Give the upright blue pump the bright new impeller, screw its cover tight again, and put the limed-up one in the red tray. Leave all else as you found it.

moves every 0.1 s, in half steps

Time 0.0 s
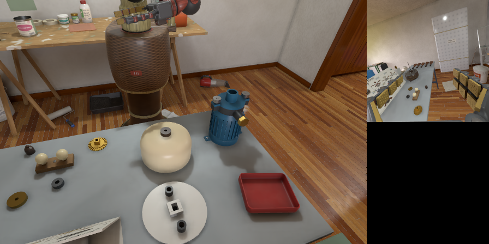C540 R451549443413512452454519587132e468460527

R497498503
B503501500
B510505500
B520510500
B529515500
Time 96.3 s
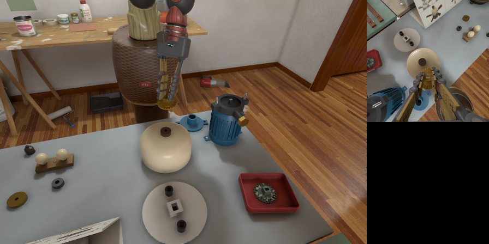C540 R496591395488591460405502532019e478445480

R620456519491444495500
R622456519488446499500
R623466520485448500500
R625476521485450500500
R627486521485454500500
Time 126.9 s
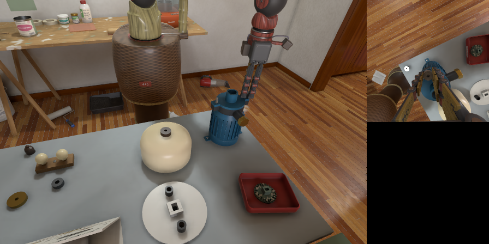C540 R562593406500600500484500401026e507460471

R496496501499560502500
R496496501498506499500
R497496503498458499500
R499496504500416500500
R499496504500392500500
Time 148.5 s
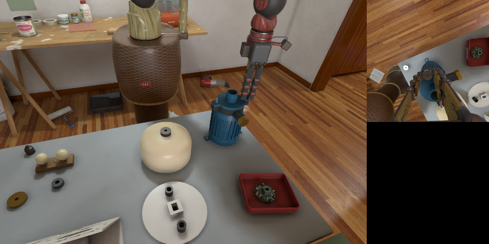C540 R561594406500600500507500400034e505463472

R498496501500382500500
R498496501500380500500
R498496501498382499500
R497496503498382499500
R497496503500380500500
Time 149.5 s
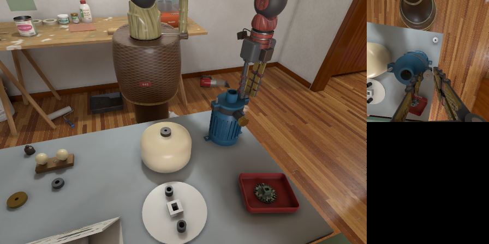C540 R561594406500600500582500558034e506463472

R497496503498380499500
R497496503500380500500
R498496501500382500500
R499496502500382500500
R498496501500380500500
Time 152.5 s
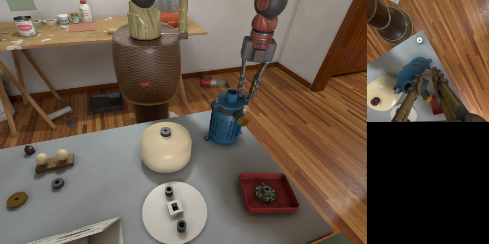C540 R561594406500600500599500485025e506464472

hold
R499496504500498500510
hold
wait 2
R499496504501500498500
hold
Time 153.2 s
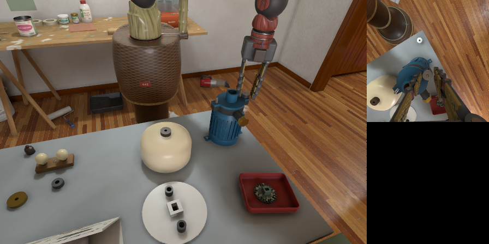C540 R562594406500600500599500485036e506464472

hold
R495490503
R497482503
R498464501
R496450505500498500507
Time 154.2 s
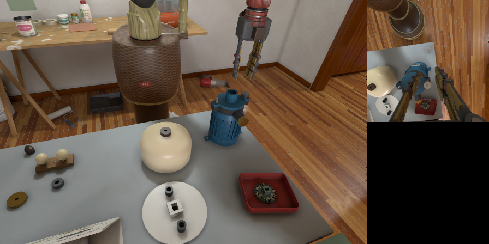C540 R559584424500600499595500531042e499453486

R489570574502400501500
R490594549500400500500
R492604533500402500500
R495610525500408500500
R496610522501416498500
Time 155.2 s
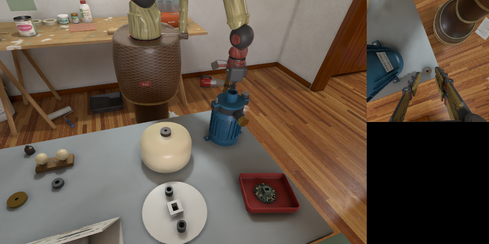C540 R557629438500600500501500600042e514471477

R498502501500500500500
R498498499
hold
hold
hold
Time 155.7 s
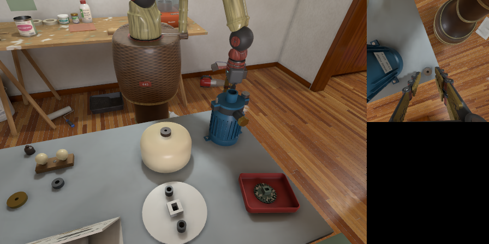C540 R557630438500600500501500600042e514472477

R499514502498500499497
R499532502
R499540502
R499530502
R499516502500500500500
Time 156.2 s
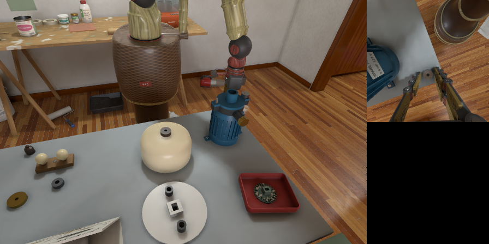C540 R557638438500600500501500600039e517477475

hold
hold
R498494501500500500482
R498496501
hold
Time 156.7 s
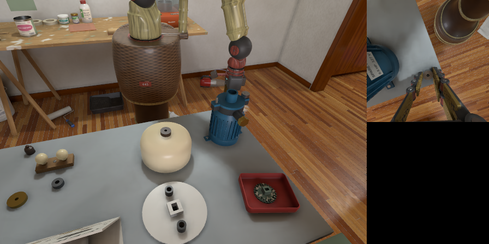C540 R557638438500600500501500600026e517478474

hold
hold
hold
R498496501500500500495
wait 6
R499488502
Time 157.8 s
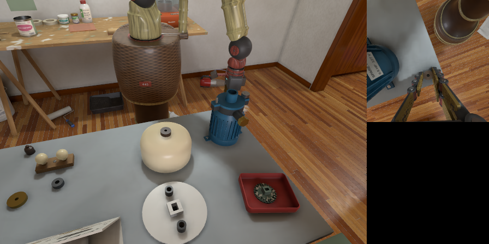C540 R557638438500600500501500600026e517478474

R499472502499498498500
R498438501499488498500
R494406498500474500500
R494384492500452500500
R491376487502432501500
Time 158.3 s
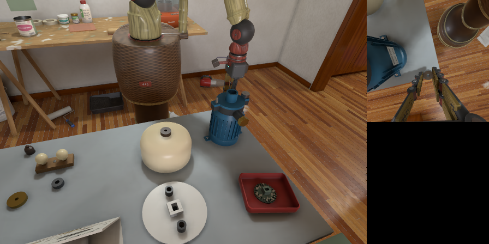C540 R557624438501600499488501599026e510467480

R487376480501418502500
R485378473499410502500
R481384467500404500500
R477390460500404500500
R464410439500408500500
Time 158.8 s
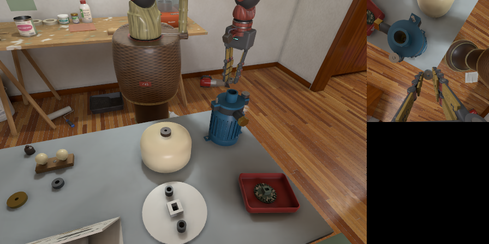C540 R553591430501600500418501557026e497453487

R454432417500414500500
R447456399500422500500
R442470393498432501500
R447478405498448501500
R454480422498464499500
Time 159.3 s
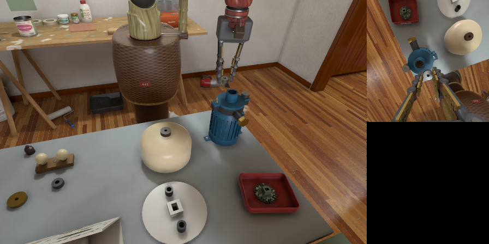C540 R540580406500600501400500496026e491453479

R468484447498480499500
R478490468
R489494488
R497494497
hold
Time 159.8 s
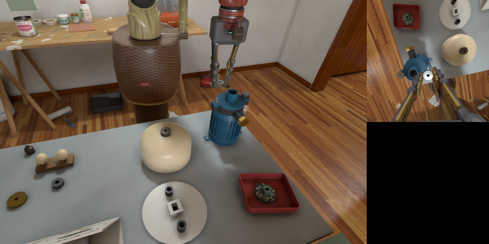C540 R535579397500600500401500487026e489454475

R498496501
hold
hold
hold
hold
R499500504
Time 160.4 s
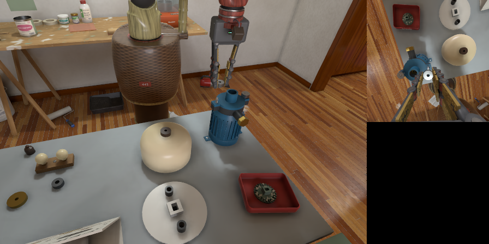C540 R535579397500600500401500488026e489454475

R497506503
R497510503
R497508503
R497508503
R497508503
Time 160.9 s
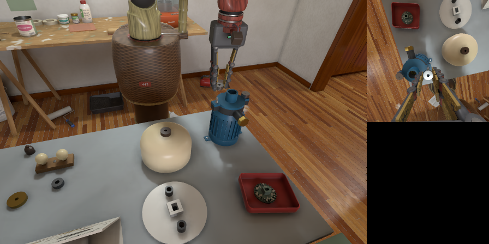C540 R535582397500600500401500487026e490455474

R497508503
R498508501
R498508501
R498508501
R499506504
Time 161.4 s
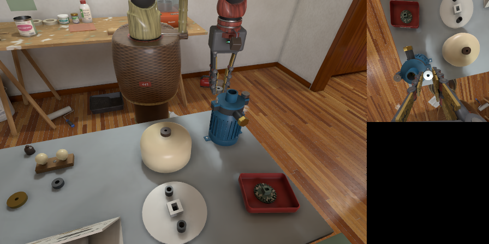C540 R535585397500600500401500487026e490456473

R499506504
R498506501
R498508501
R498508501
R497508503
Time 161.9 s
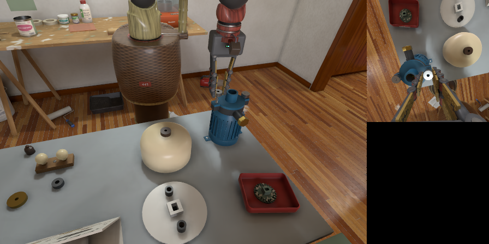C540 R535588397500600500401500487026e491457472

R497508503
R497508503
R499508502
R499508502
R498508501
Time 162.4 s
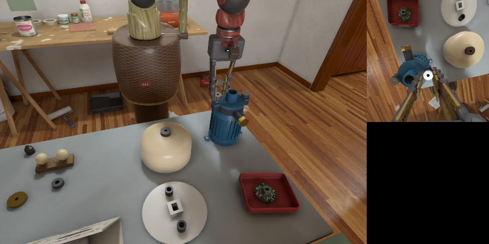C540 R535591397500600500401500487026e492458471

R497508503
R497508503
R498508501
R498508501
R498496501
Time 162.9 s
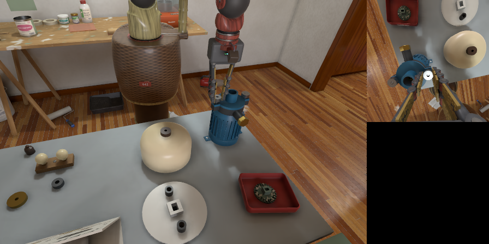C540 R535593398501600500401501487026e492459470

hold
hold
hold
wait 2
R498496501500548500500
R498496501499596502500
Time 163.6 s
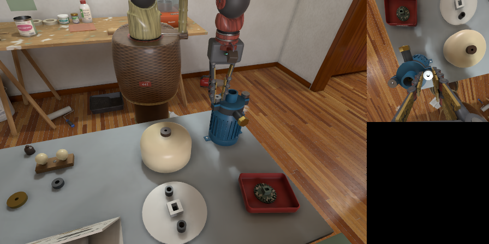C540 R535593398500600500400500499026e492459470

R498498501499622502500
R498498501500624500500
R497498503500624500500
R497498503502624501500
R497498503502624501500
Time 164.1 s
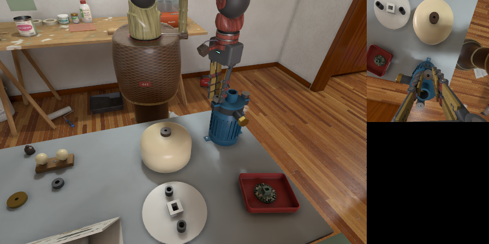C540 R535593397500600500453501588026e492459470

R497498503502624501500
R497496503502624501500
R499496504502626501500
R499496504502626501500
R499496504502624501500
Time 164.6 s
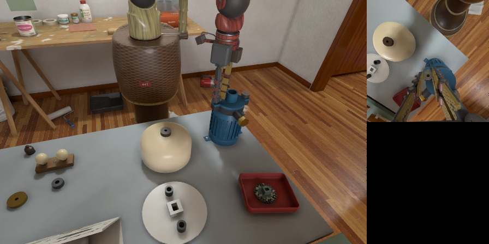C540 R535593397500600499548500588026e492459470

R499496504500624500500
R499496504500624500500
R499496504500624500500
R501496504502626501500
R501496504501626498500
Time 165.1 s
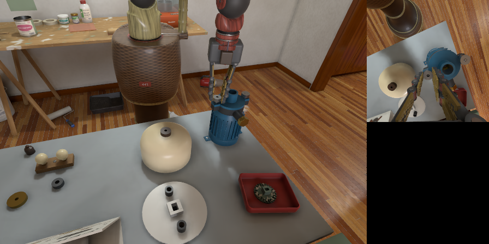C540 R535593397500600500599500485026e492459470

R501496504501624498500
R501496502500624500500
R501496502500624500500
R501496502500624500500
R499496502501626498500
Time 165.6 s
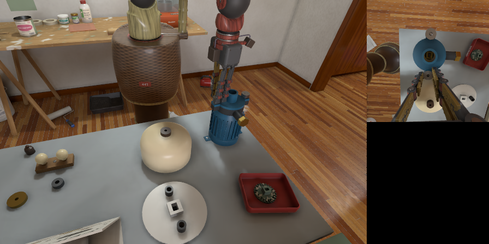C540 R535593398500600499542500409026e492459470

R499496502501626498500
R499498502500620500510
R499498502500594500508
R499498502500558500500
R499496502501506498500
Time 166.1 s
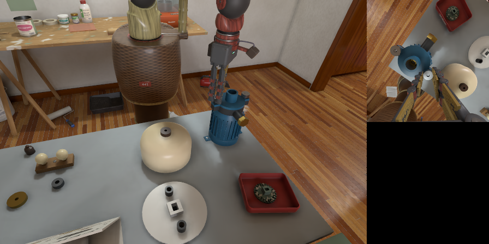C540 R535593398500600500446500416026e492460470

R499496502501458498500
R498496501500418500500
R498496501498394499500
R498496501498382499500
R498496501500380500500
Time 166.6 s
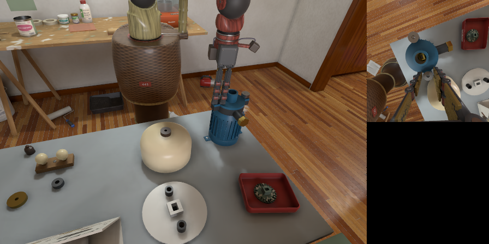C540 R535593398500600499513499401034e492459470

R496496501500380500500
R496496499501382498500
R494496498501382498500
R496496499500382500500
R499496502498380499500
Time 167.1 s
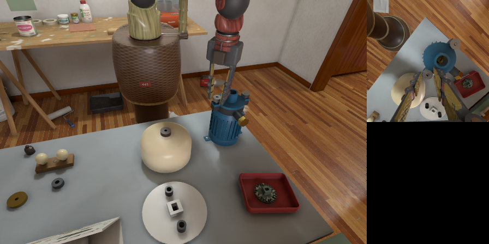C540 R534593397500600500593500462034e492460469

R501496504498380499500
R498496508500382500500
R493498517502382501500
R495494511499380498500
R494496505499380498500
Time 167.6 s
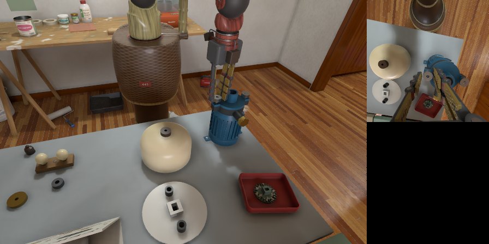C540 R535593398501600500578500562033e492459470

R496500501500380500500
R501498498500382500500
R502498499498382499500
R502496501498382499500
R499496502498380499500
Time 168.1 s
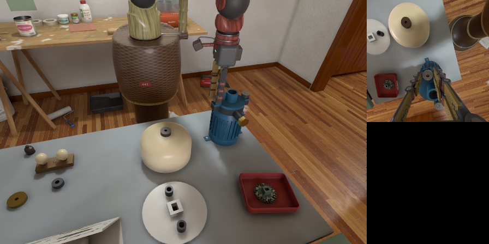C540 R535594398500600500484500599034e492460470

R499496502500380500500
R498496501500382500500
R498496501500382500500
R497496503501382498500
R499496504501386498489
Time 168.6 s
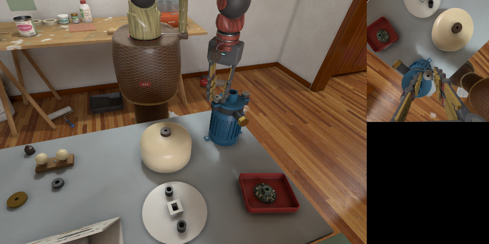C540 R535593397500600500406500535034e492460470

R497496503499410498500
R498496501498444499500
R497496503500498500500
R499496502500546500500
R498498501500588500500
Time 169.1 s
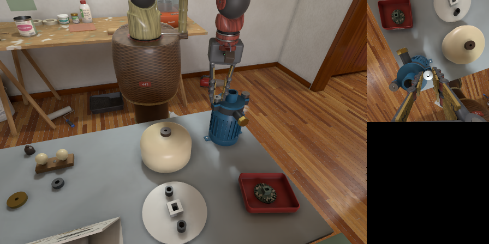C540 R535593397500600500400500507026e492460470

R497498503500612500500
R497498503500624500496
R497498503502626501500
R499498504502626501500
R499498504502626501500
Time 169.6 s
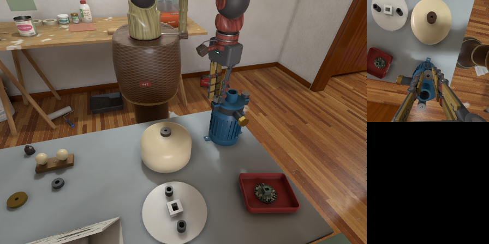C540 R535593397500600500447501585026e492460470

R499498504502626501500
R499498504502626501500
R499498504502626501500
R499498504500626500500
R499498504500626500500
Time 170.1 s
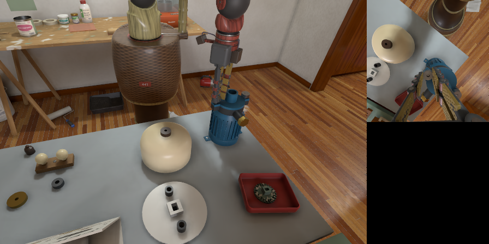C540 R535593397500600499562500578026e492460470

R499498504500626500500
R499498504500626500500
R499498504501626498500
R499498502501626498500
R499498502500626500500
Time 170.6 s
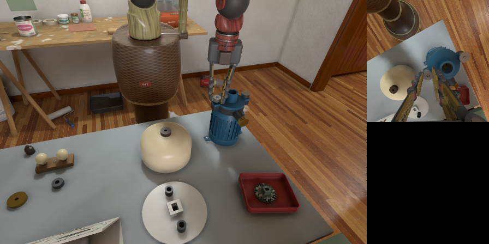C540 R535593398500600499598500478026e492460470

R499498502502626501500
R499498502500626500500
R499498502500626500500
R499498502500626500500
R499498502500626500500
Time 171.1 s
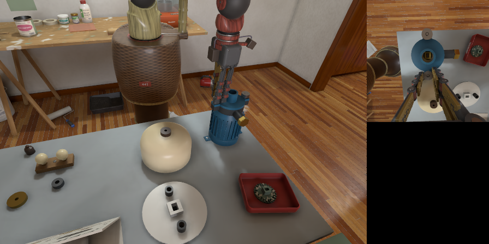C540 R535594398500600500523500403026e492460470

R499498502500624500510
R498498501500610500507
R498498501500588500500
R498496501500552500500
R498496501500520500500
